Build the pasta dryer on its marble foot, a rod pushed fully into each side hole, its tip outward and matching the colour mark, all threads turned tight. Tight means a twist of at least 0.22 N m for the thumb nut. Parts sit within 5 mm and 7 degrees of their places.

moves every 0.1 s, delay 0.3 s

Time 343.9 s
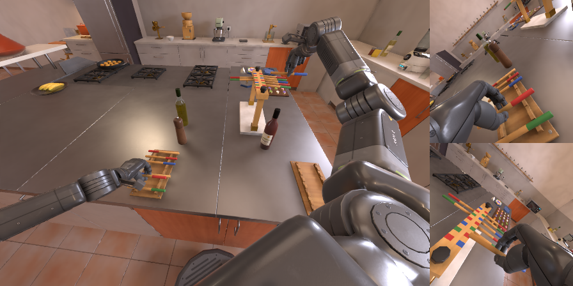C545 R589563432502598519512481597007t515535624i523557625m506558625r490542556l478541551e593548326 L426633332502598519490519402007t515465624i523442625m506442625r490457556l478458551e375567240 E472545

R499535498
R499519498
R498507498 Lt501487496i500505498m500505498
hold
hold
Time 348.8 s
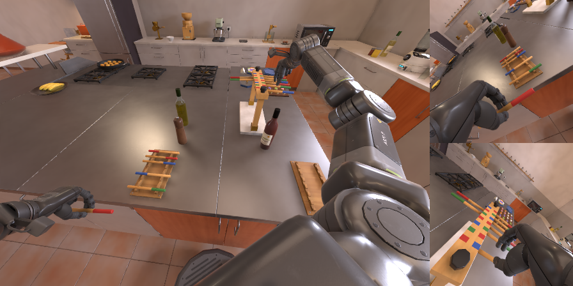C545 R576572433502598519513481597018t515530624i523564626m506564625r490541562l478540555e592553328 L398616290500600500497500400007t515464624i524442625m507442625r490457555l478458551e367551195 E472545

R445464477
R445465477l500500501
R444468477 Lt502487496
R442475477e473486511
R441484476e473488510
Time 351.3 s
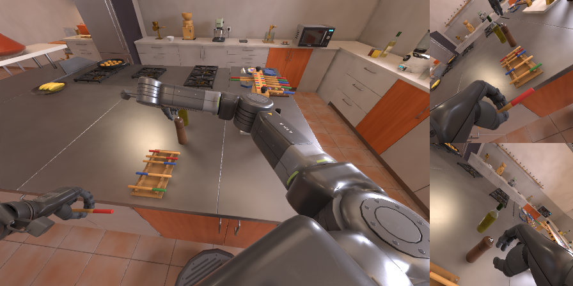C545 R451594383502598519511481598019t515529624i523564626m506564625r490540566l479539559e527558339 L398616290500600500497500400007t515464624i524442625m507442625r490457555l478458551e368551195 E472545

R472555488e468524480
R474550489e469520479
R481538491
R488525494
R495510497
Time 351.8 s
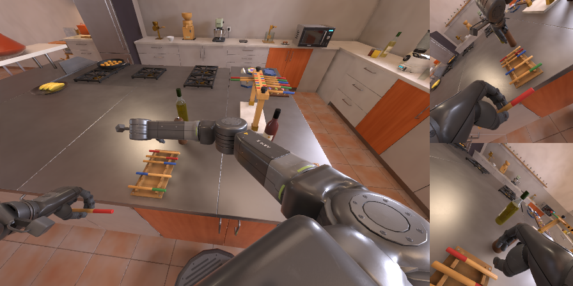C545 R436624377503598519510481598019t515529624i523564626m506564625r490540566l479539559e512573331 L399616290500600500497500400007t515464624i524442625m507442625r490457555l478458551e368551195 E472545

hold
hold
hold
hold
hold
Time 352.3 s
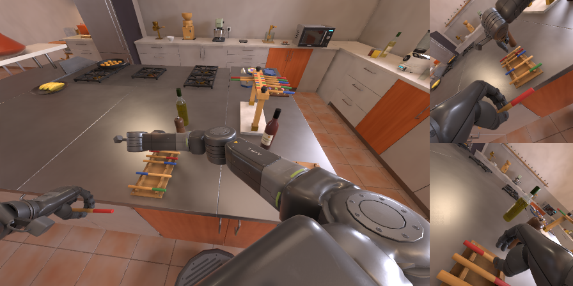C545 R431633375502598519510481598019t515529624i523564626m506564625r490540566l479539559e505578325 L399616290500600500497500400007t515464624i524442625m507442625r490457555l478458551e368550195 E472545

R502499500
R503499500 L502499500
R503500500
R503499500
R502499500
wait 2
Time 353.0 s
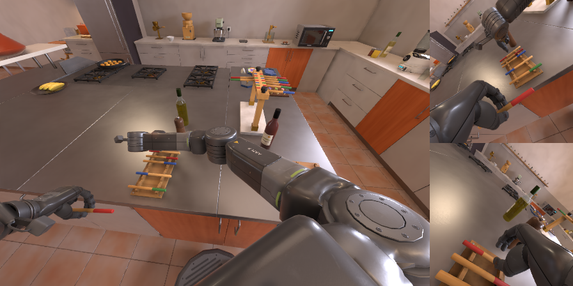C545 R431633375502598519510481598019t515529624i523564626m506564625r490540566l479539559e505578326 L399616290500600500497500400007t515464624i524442625m507442625r490457555l478458551e368551195 E472545

R501510501
R502522502499499501500
R502526501
R502520501
R501512500501500500500
hold
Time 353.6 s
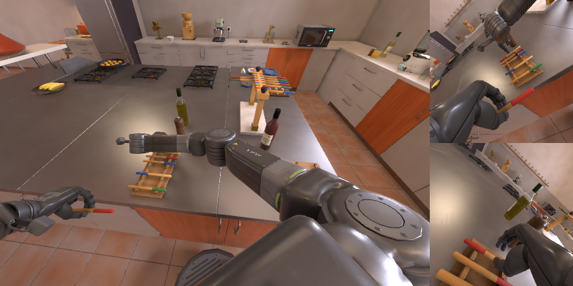C545 R431637376502598518510481598019t515529624i523564626m506564625r490540566l479539559e505580324 L399616291500600500497500400007t515464624i524442625m507442625r490457555l478458551e368551195 E472545

R501500499
hold
Rt500504500i500494500m500495500
hold
Rt500504500i500494499m500495500
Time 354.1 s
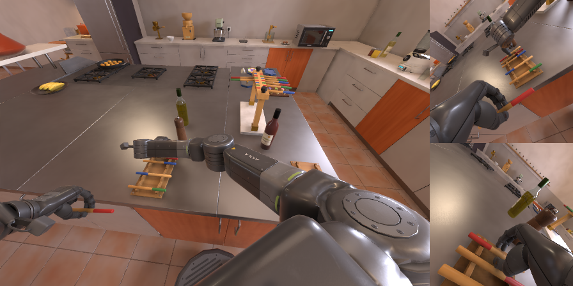C545 R431644376502598519510481598019t515529624i523564626m506564625r490540566l479539559e504583322 L399616290500600500497500400007t515464624i524442625m507442625r490457555l478458551e368551195 E472545

Rt500504500i500494499m500495500
R501500499t500501500i500496500m500495500
Ri500499500m500499500
R501500499t501506499i499498499m500499499r500500499
Rt501511497i499496498m499497498r500500497l500501498
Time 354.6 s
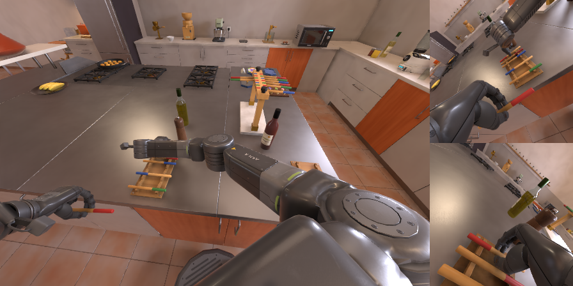C545 R431644376502598519510481598009t515533625i524557626m506557626r490540566l479539559e504583322 L399616290500600500497500400007t515464624i524442625m507442625r490457555l478458551e368551195 E472545

Rt502513496i499494498m499495497l501500497
R502499500r500500497l501501497
Rt501513496i499493497m500493497r500500497l501501497
Ri499492497
Rr500500497l500500498
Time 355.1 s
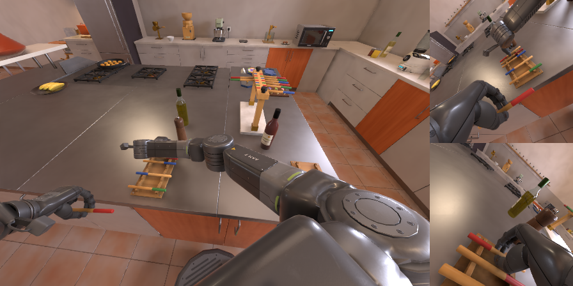C545 R431644376502598519510481598007t515535624i524557626m506557625r490540563l479539557e503583322 L399616291500600500497500400007t515464624i524442625m507442625r490457555l478458551e368551195 E472545

hold
Ri498493498r499500497l500500498
R501498499
R501493499
R502485500r500501499l500501499
R504473501e505485510
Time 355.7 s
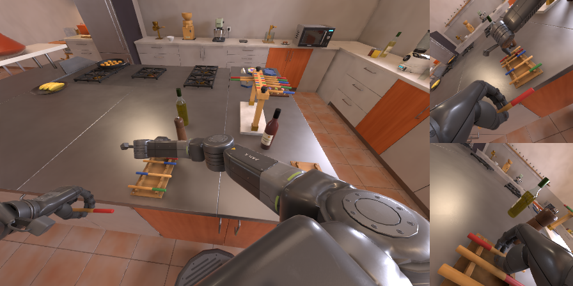C545 R431644376502598519510481598007t515534624i524556625m506557625r490540558l479540553e504583322 L399616291500600500497500400007t515464624i524442625m507442625r490457555l478458551e368551195 E472545

R507462503
R513450507t502513496r500501499l500501499
R519444511499501500500
R524440514
R526438516r500501499e522469518
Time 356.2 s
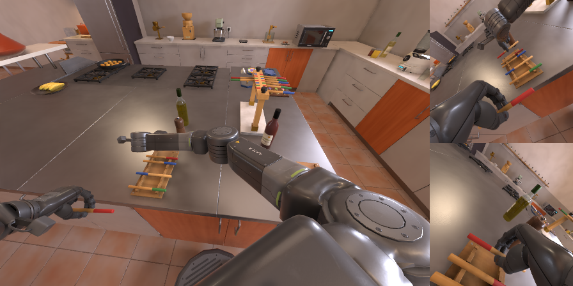C545 R433632377502598519510481598007t515534624i524556626m506557625r490541557l478541552e506579326 L399616290500600500497500400007t515464624i524442625m507442625r490457555l478458551e368551195 E472545

R526438516
R526438516
R527438516
R527439516500501499500e516468507
R527438516e514468505
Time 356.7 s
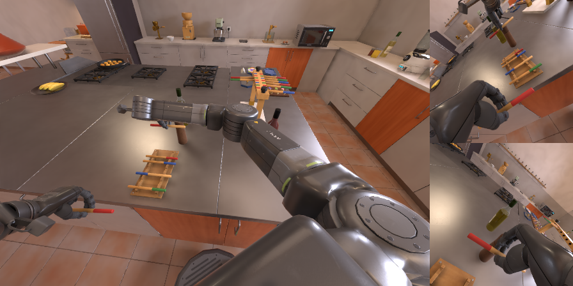C545 R444602385502598518511481598007t515534624i524556626m506557625r490542556l478542551e518565335 L399616290500600500497500400007t515464624i524442625m507442625r490457555l478458551e368551195 E472545

R528438516e514468503
R530443518e517471502
R534453521500501500500
R542468526
R550483531
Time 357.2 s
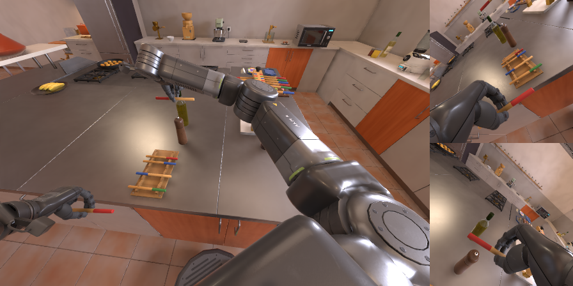C545 R457571393503598518511481598007t515534624i524556626m506557625r490542556l478542551e527550339 L399616290500600500497500400007t515464624i524442625m507442625r490457555l478458551e368551195 E472545

R557493535
R558498536501501500500e538500502
R559500536e535501501
R558501535e531503500
R557507535e528508499
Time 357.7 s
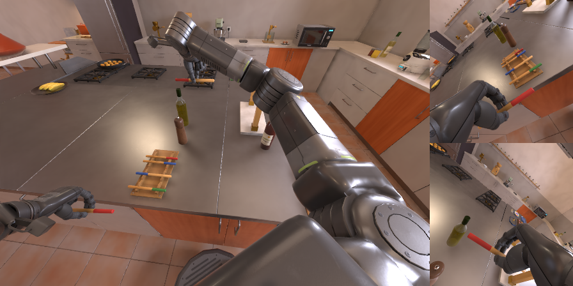C545 R480560408503598518512482598007t515534624i524556626m506557625r490542556l478542551e540544341 L399616290500600500497500400007t515464624i524442625m507442625r490457555l478458551e368551195 E472545

R555515534e525509499
R553523533500501500500e522510498
R551527532
R550530531
R547532529
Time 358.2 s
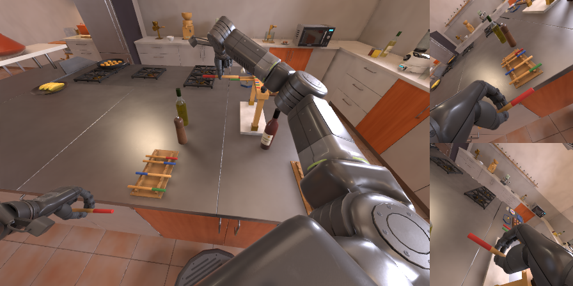C545 R508564427503598518513481597007t515534624i524556626m506557625r490542556l478542551e556546341 L398616290500600500497500400007t515464624i524442625m507442625r490457555l478458551e367551195 E472545

R536531521
R525530514
R512524506
R504516501t501513496i498492497m500495498r499501500
R500506499
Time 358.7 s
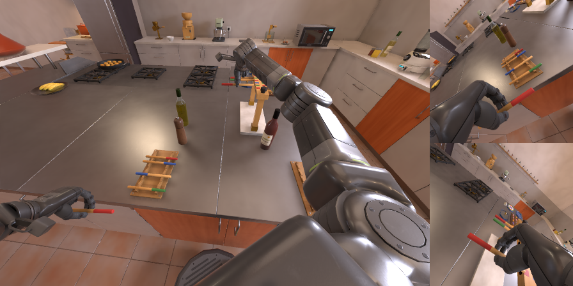C545 R531582441503598518513482597007t515534624i524556626m506557625r490542556l478542551e563554340 L398616290500600500497500400007t515464624i524442625m507442625r490457555l478458551e367551195 E472545

hold
hold
hold
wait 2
R499498498
hold
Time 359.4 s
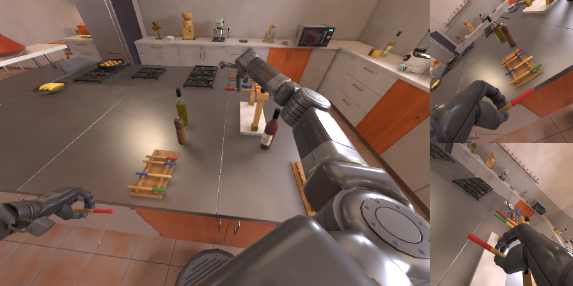C545 R532587442503598519513481597007t515534624i523556626m507557625r489543556l478542551e563556340 L398616290500600500497500400007t515464624i524442625m507442625r490457555l478458551e367551195 E472545

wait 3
R502498498500501501500
R504498498
R505498498
R506499498
R507499498
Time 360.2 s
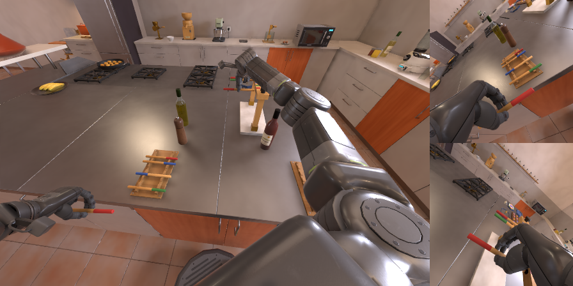C545 R532587442503598519514481597007t515534624i523556626m507557625r489543556l478542551e564556340 L398616290500600500497500400007t515464624i524442625m507442625r490457555l478458551e367551195 E472545

R507499498
R506498498501500500500
R506498498
R507499498
R507499498
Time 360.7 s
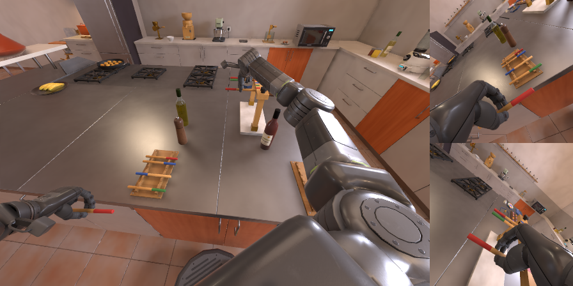C545 R535587442503598518514481597007t515534624i523556626m507557625r489543556l478542551e566556339 L398616290500600500497500400007t515464624i524442625m507442625r490457555l478458551e367551195 E472545

R506499498
R506499498
R506499498
R506498498
R505498498
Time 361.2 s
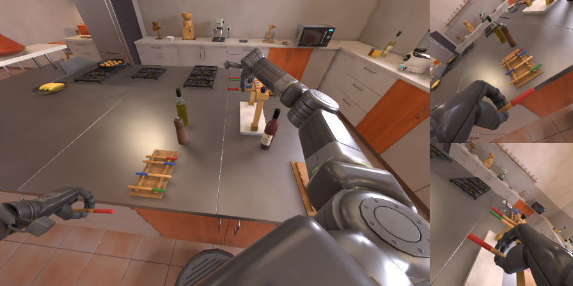C545 R538586441503598519514481597007t515534624i523556626m507557625r489543556l478542551e569557338 L398616290500600500497500400007t515464624i524442625m507442625r490457555l478458551e367551195 E472545

R502499498
R499499499
hold
hold
hold
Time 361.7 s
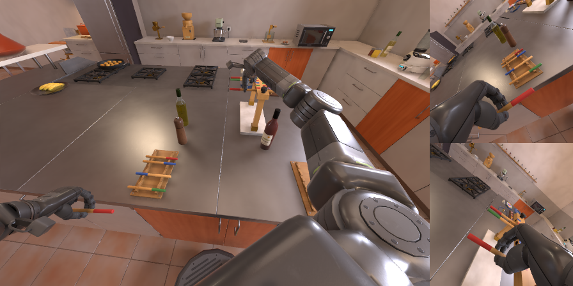C545 R540586441503598519514481597007t515534624i523556626m507557625r489543556l478542551e570557338 L398616290500600500497500400007t515464624i524442625m507442625r490457555l478458551e367551195 E472545

hold
Rt502512497i499493498m499494498
Rt501505499i500497499m499497499
Rt500500499i500501500m500501500
Rt500499500
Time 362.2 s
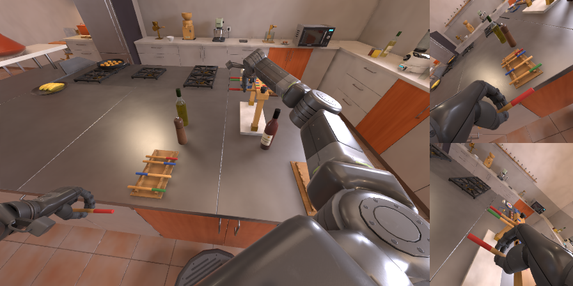C545 R540586441503598519514481597007t515534624i523556626m507557625r489543556l478542551e570557338 L398616290500600500497500400007t515464624i524442625m507442625r490457555l478458551e367551195 E472545

Rt500499500i499502500m501502500
Rt500498500i500502500m500502500
Rt500497500i500504500m500504500
Ri500506500m500505500r500498503l500498504
Ri500505500m500504500r501497504l500499503
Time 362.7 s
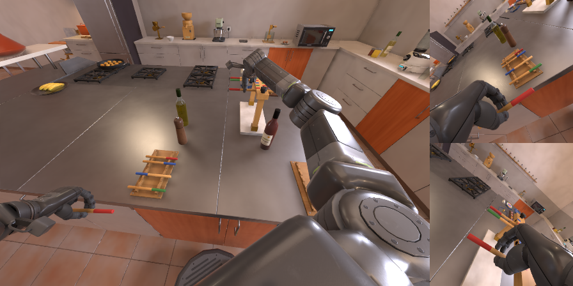C545 R540586441503598519515481597011t514532625i523558626m507559626r489543556l478542551e570557338 L398616290500600500497500400007t515464624i524442625m507442625r490457555l478458551e367551195 E472545

Rr500498507l501498505
Rt501500500m499501500l501500503
Rr500499503l500500503
Rr500500502l500500502
Rr500500502
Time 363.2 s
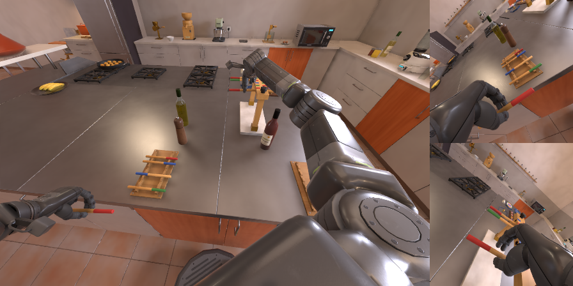C545 R540586441503598519515481597020t514529625i523564626m507564626r490540562l478540556e570557338 L398616290500600500497500400007t515464624i524442625m507442625r490457555l478458551e367551195 E472545

Rl501500501
R500494499r500500502l501500501 Lt501487495i499505499
R500489498r500500501
R498482496l500499501
R496478491
R489484480e511494497 Le500500499
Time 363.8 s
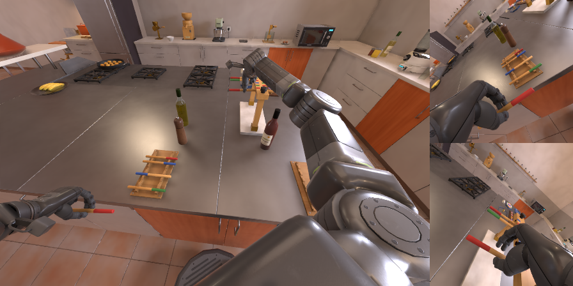C545 R539585441503598519515481597020t515529625i523564626m506564626r490540566l479540559e570557338 L398616290500600500497500400007t515464624i524441626m507442625r490457555l478458551e367551195 E472545

R481498467e520501493
R474512457e522507492
R470519451
R467524448499499500500
R465524447
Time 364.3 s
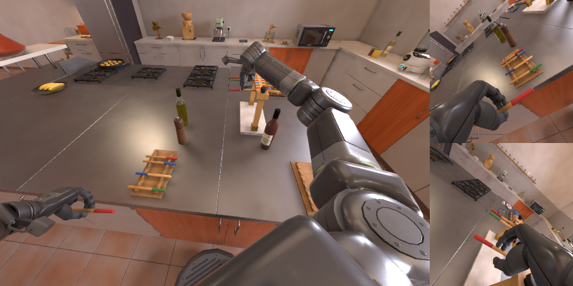C545 R534580432503598520514480597020t515529625i523564626m506564626r490540566l478539559e574555337 L398616290500600500497500400007t515464624i524441626m507442625r490457555l478458551e367551195 E472545

R463524449
R460525452
R455525458e484509506
R451526462499499500500
R450525465
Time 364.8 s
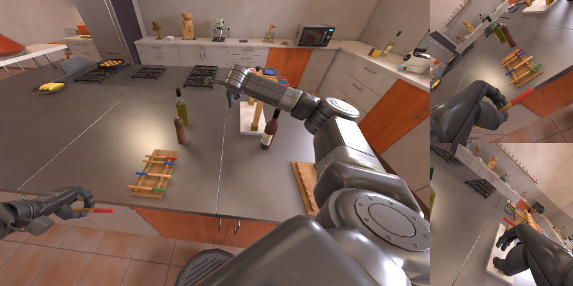C545 R516592407503598520514480597020t515529625i523564626m506564626r490540566l478539559e581560334 L398616291500600500497500400007t515464624i524441626m507442625r490457555l478458551e367550195 E472545

R449526465
R450525465
R450525466500499500500e456514506
R449525468e455515503
R448525471e451516500
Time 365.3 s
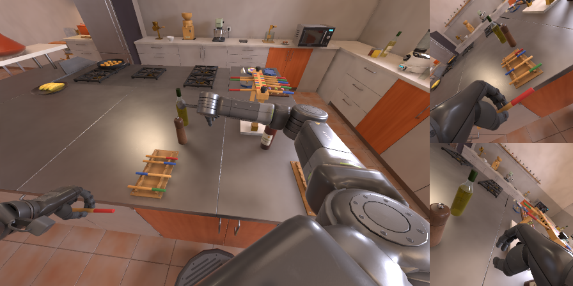C545 R492605388503598519513481597020t515529625i523564626m506564626r490540566l478539559e567567338 L398616290500600500497500400007t515464624i524441626m507442625r490457555l478458551e367550195 E472545

R445525475e446515497
R443524482500499500500e443513493
R442523486e442511489
R441523488500499501500e441511484
R442523489e442508480
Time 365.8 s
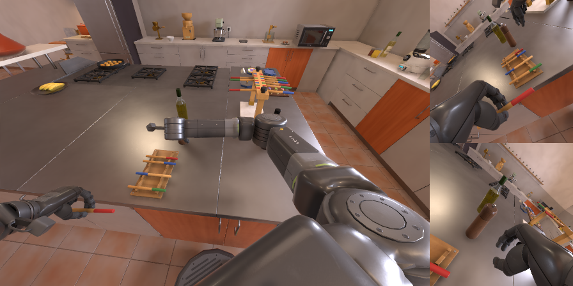C545 R465619374503598519512481597020t515529625i523564626m506564626r490540566l478539559e543575339 L398616290500600500497500400007t515464624i524441626m507442625r490457555l478458551e368550195 E472545

R445521490
R456516492
R470511494
R485506497
hold
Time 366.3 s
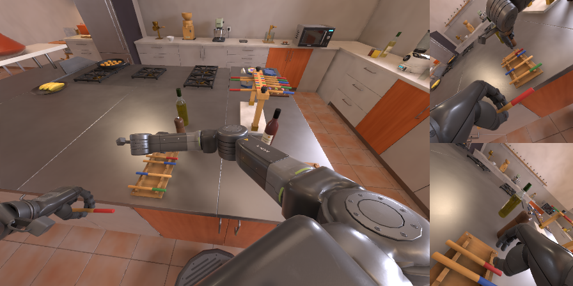C545 R436630368502598519511481598020t515529625i523564626m506564626r490540566l478539559e514579330 L399616290500600500497500400007t515464624i524441626m507442625r490457555l478458551e368550195 E472545

Lt501488496i499507497
hold
hold
hold
hold
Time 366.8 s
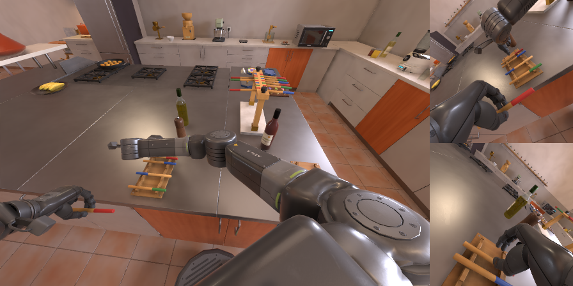C545 R429633367502598519511481598020t515529625i523564626m506564626r490540566l478539559e505581324 L399616291500600500497500400007t515464624i524442625m507442625r490457555l478458551e368550196 E472545

R502499500
R503499501
hold
hold
hold
R501510499500499500500
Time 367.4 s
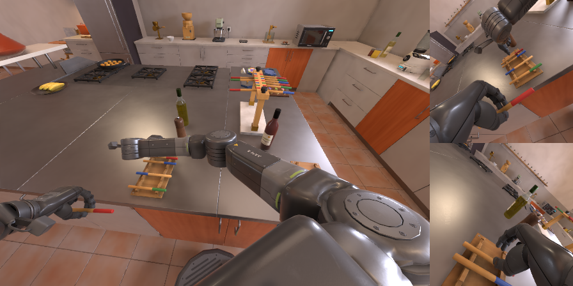C545 R430633367502598519511481598020t515529625i523564626m506564626r490540566l478539559e505581325 L399616291500600500497500400007t515464624i525442625m507442625r490457555l478458551e368550196 E472545

R502522499500498500500
R503526499
R502520500
R501512500
R501505499
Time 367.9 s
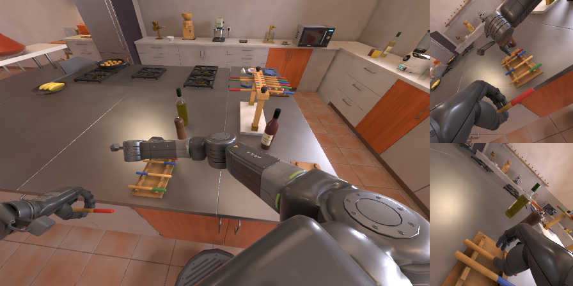C545 R430638367502598519510481598020t515529625i523564626m506564626r490540566l478539559e505583324 L399616291500600500497500400007t515464624i525442625m507442625r490457555l478458551e368550196 E472545

hold
hold
hold
Rt500505500i501494500m500494500
R501499500
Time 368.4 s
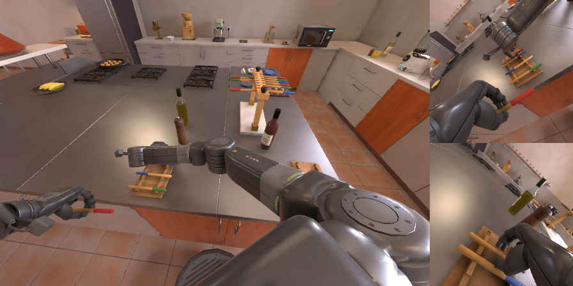C545 R430644367502598519509481598020t515529625i523564626m506564626r490540566l478539559e505586322 L399616291500600500497500400007t515464624i525442625m507442625r490457555l478458551e368550196 E472545

Rt500505500i500493500m500494500
R501499499t500505500i500493500m500494500
Rt500500499i500498500m500496500
Rt500505498i499497498m500498498
Rt501511496i498495497m500496497r500500497l501501498
Rt501515495i498493497m500495496
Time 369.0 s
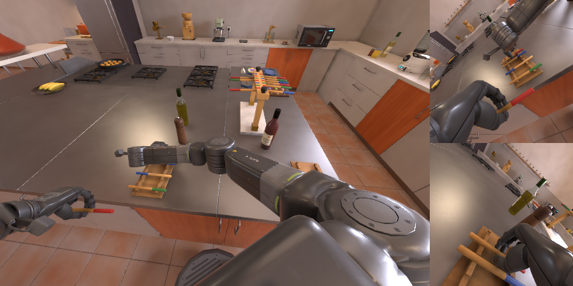C545 R430644367502598519509481598009t515534625i524558626m506558626r490540566l478539559e505586322 L399616291500600500497500400007t515464624i525442625m507442625r490457555l478458551e368550196 E472545

Rt501513496m500494497r500500497l501500497
Rr500500497l501500498
Rl500500498
Rr500500497l500500498
hold
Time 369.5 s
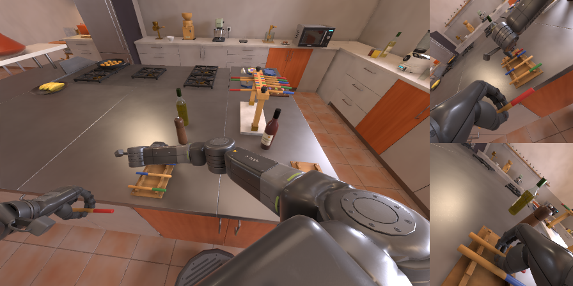C545 R430644367502598519509481598007t515535624i524557625m507557625r490540563l479540557e505586322 L399616290500600500497500400007t515464624i525442625m507442625r490457555l478458551e368550195 E472545

Rr500501497l500501498
R502494500
R502487500r500501498l500501498
R501479500
R501475499r500501498l500501498e501486507
R502478500
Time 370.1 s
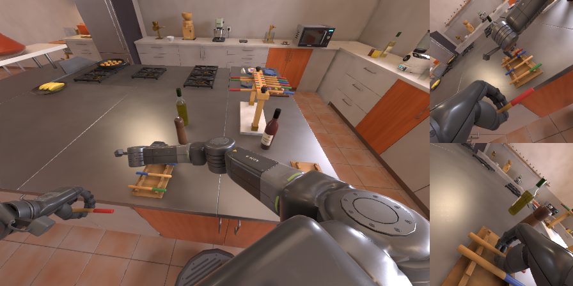C545 R430643367502598519509481598007t515535624i524557625m507557625r490541558l478541553e505586322 L399616290500600500497500400007t515464624i525442625m507442625r490457555l478458551e368550195 E472545

R502484500
Rr500502499
hold
hold
B499499500
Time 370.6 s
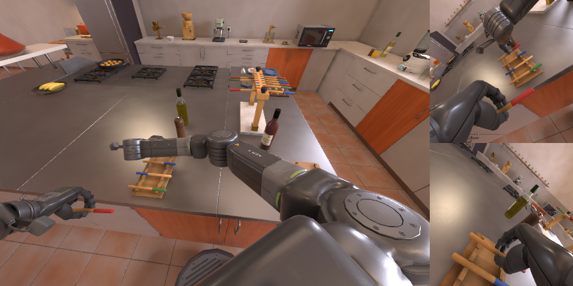C545 R430634367502598519509481598007t515535624i524557625m507557625r490542556l478542551e506581325 L399616291500600500497500400007t515464624i525442625m507442625r490457555l478458551e368550196 E472545

B495492500
B487480500
B481470499
R508496500 B479468499
L507496499500500501500 B484476499
hold
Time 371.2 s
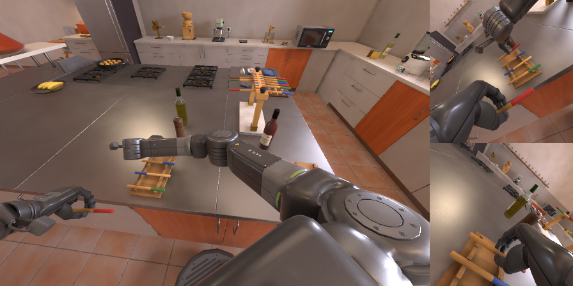C545 R432634367502598519509481598007t515535624i524557625m507557625r490543556l478542551e513581325 L400617290501600500497500400007t515464624i525442625m507442625r490457555l478458551e373550195 E472545

Lt502488496i498506498m499506497
hold
L494503501
hold
hold
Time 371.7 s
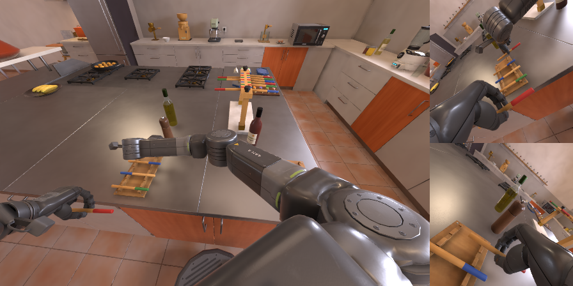C545 R428633367501598519509481598007t515535624i524557625m507557625r490543556l478542551e502580325 L397615290499600500497500400007t515464624i524442625m506442625r490457555l478458551e365550195 E472545

hold
hold
hold
hold
hold
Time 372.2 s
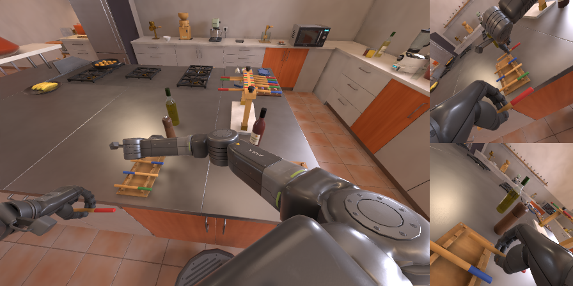C545 R430633367501598519509481598007t515535624i524557625m507557625r490543556l478542551e506581325 L399616290500600500497500400007t516464624i524442625m506442625r490457555l478458551e367550196 E472545

R508491503
R516481506
R525466512t502512497
R532455516
R537447519e534476522
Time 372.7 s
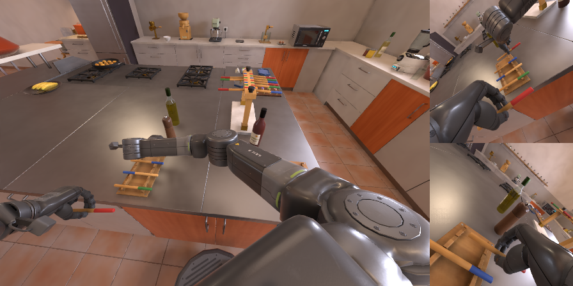C545 R431633367502598519509481598007t515535624i524557625m507557625r490543556l478542551e507580326 L399617290500600500497500400007t516464624i524442625m506442625r490457555l478458551e368550196 E472545

R540445519e536474520 Lt501489496m500505498
R540445519e535472517
R539445520e533472514
R539445520
R540444519
